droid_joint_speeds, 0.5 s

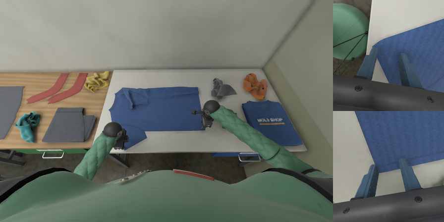R joints 8 42 -39 116 37 -92 -44, 524 -246 854, 0 0 -100, 100 0 0, 38. L joints -20 27 -14 128 20 -100 117, 390 263 853, 0 0 -100, 100 0 0, 38. Torso joints 931. Base. Head 0 58. Camera 125 -1 1675, 53 0 -85, 0 -100 0

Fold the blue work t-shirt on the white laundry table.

[-0.02, 0.00, -0.01, -0.02, -0.02, 0.03, 0.00, 0.65, -0.01, -0.01, -0.01, -0.03, -0.02, 0.04, -0.01, 0.65, 0.000, 0.000, 0.000, 0.000, 0.00, 0.00]
